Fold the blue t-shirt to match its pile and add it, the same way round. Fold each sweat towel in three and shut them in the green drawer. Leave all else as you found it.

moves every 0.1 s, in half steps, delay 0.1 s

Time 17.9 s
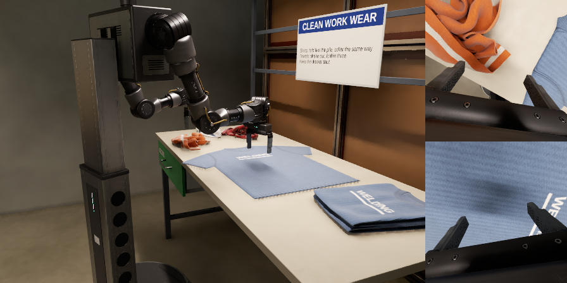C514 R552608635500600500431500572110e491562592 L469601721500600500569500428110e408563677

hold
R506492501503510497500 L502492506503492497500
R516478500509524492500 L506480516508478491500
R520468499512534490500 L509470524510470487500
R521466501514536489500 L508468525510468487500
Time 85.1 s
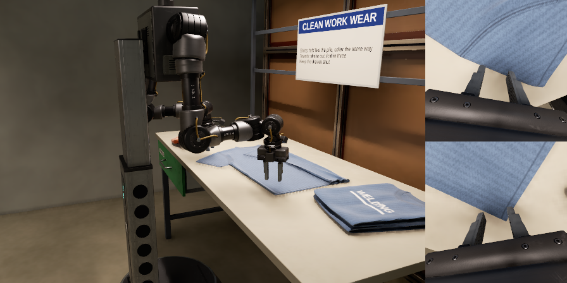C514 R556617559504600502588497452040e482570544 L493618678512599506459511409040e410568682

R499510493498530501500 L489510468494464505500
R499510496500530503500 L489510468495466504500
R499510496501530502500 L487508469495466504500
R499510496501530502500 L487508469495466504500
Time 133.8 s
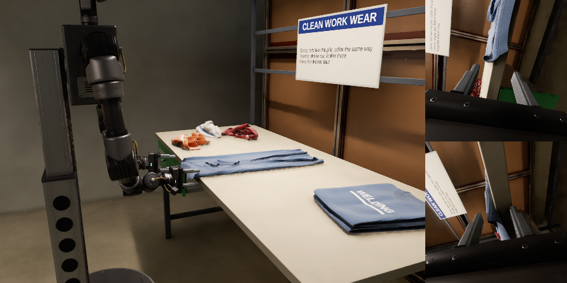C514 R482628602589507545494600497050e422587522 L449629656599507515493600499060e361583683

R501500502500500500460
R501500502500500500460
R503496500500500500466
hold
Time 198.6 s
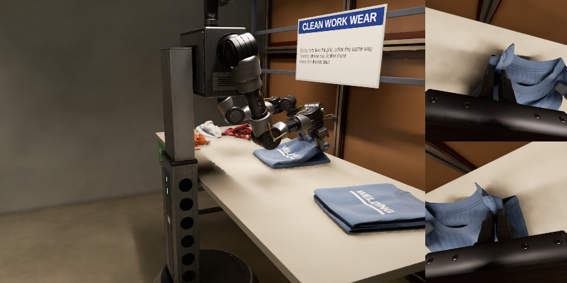C514 R631611654532591528527520406007e554581596 L620610694542590492528479406010e525576698

R504534502484498506500 L503532500484504506500
R503534500484498506500 L504532502483502504500
R501532502484500506500 L501532502483502504500
R501530502484500506500 L501530502484502506500
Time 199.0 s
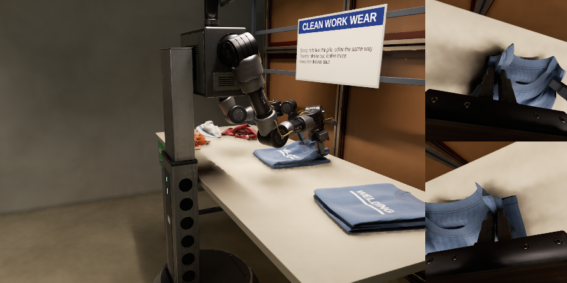C514 R632617654528594519528511405007e560579594 L621616694539590482527471408010e527575696

R503530503484498506500 L501530502484504506500
R503530503487498506500 L503528500484504506500
R503518500491500505500 L500518500490502503500
hold
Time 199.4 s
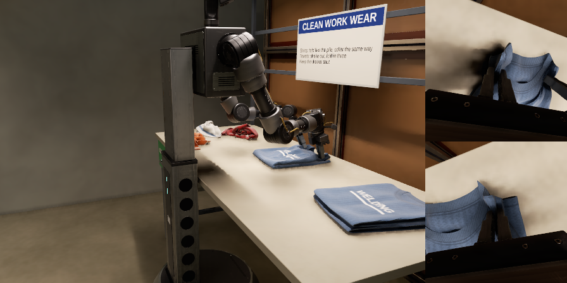C514 R632624655524597508528501404007e567576595 L621623694535589470526460412009e531573697

hold
L499500498
R500502500
hold
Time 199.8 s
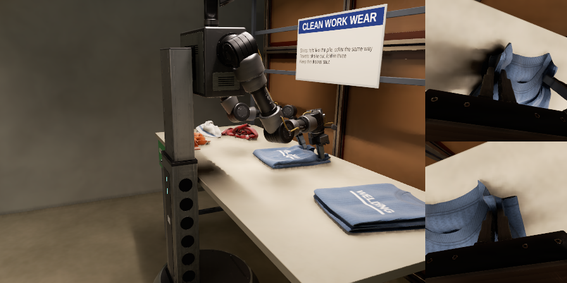C514 R632624654523597507528500404007e567576595 L621623694535589470526460412009e531573697

L501502502
R500502500 L501504502
hold
hold
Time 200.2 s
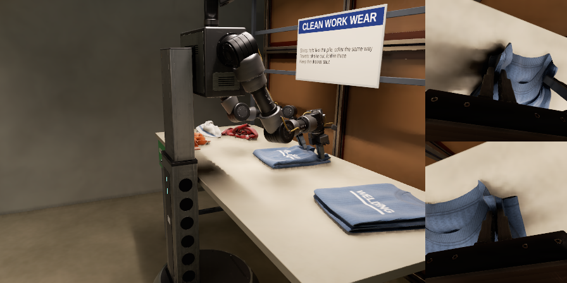C514 R632624654523597507528500404007e567576595 L621623694535589470526460412009e531572698

L500500500
hold
R502502499499500498507
R502502496
R502502493500500500514
R502502493
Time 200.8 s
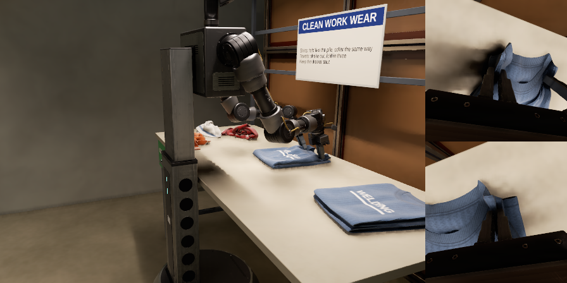C514 R632624654524597507528500404012e568576595 L621623695535589470526460412009e531573698

R502500496500500500507
R502500496
R502500493500500500507
R502500493
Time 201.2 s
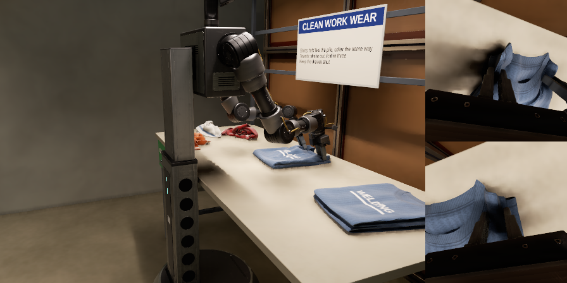C514 R633625653524597507528500404028e567576594 L621623695535589470526460412009e531573698

R502500493500500500507
R502500493
R501500494500500500506
R502500496
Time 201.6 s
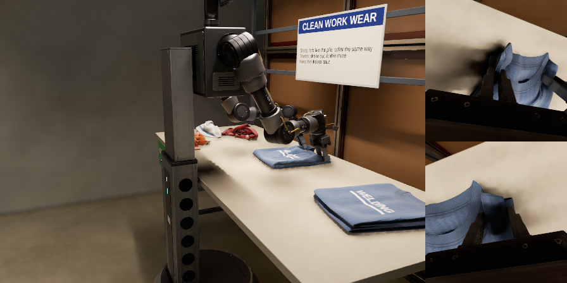C514 R633625652524597507528500404042e567576594 L621623695535589470526460412009e531573698

R502500496
hold
hold
hold
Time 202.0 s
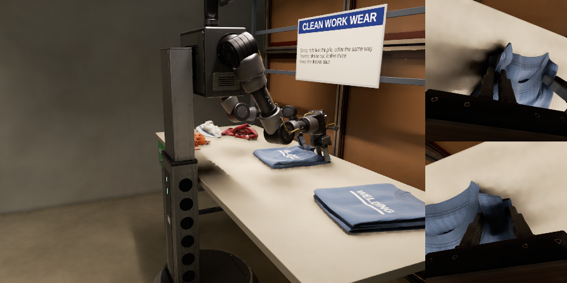C514 R633625651524597507528500404048e567576593 L621623695535589470526460412009e531573698

R500486500500500500508
R498474501
R495478507
R495492512
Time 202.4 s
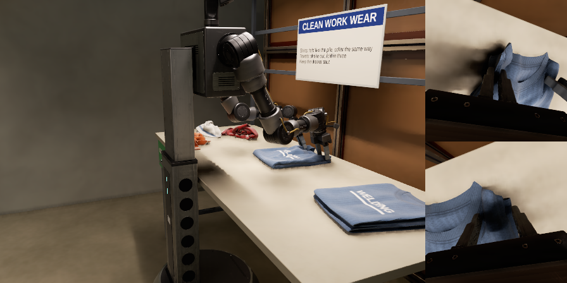C514 R633621651524597507528500404056e566576594 L621623695535589470526460412009e531573698

R496498517
R496500517
R496500511
hold
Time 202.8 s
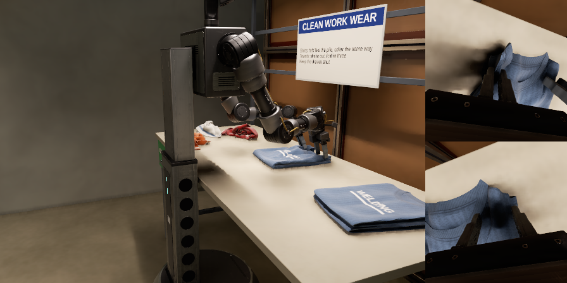C514 R632621654524597507528500404056e567576596 L621623695535589470526460412009e531573698

hold
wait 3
R500498500
hold
hold
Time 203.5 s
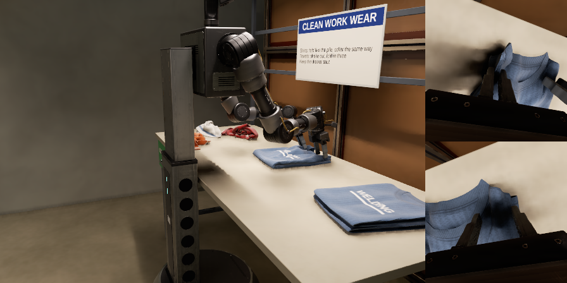C514 R632621654524597507528500404056e567576596 L621623695535589470526460412009e531573698

hold
R500508500503500500500
R502516499506500501500
R502520496507500502500
R502518499508500501500
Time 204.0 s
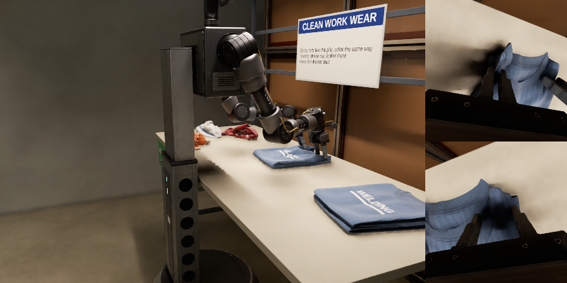C514 R632622654523597509528502404056e566576596 L621623695535589470526460412009e531573698

R500512500
hold
hold
hold
R500502500
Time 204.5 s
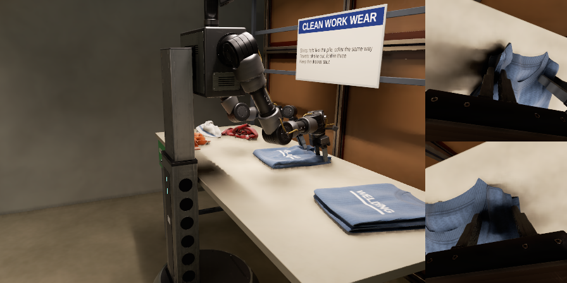C514 R632625654523597512528506404056e565577595 L621623695535589470526460412009e531573698

R500508500
R500510500
R500510500
R500512500
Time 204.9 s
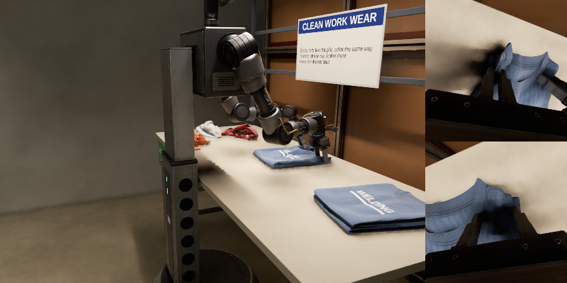C514 R632626654523597512528506404056e566577594 L621623695535589470526460412009e531573698

R500512500
hold
hold
hold
hold
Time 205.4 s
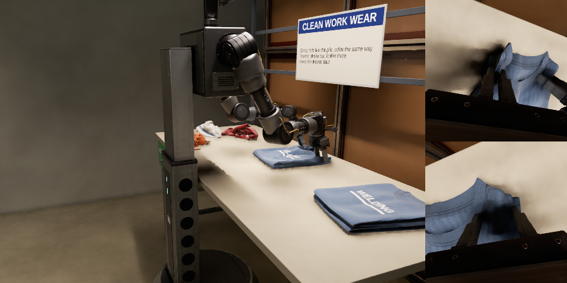C514 R632626654523596512528505404056e566577594 L621623694535589470526460412009e531572698

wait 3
R500510500501498502493
hold
R500512503501500502490
R499510506501500502490
R498510504501500502490
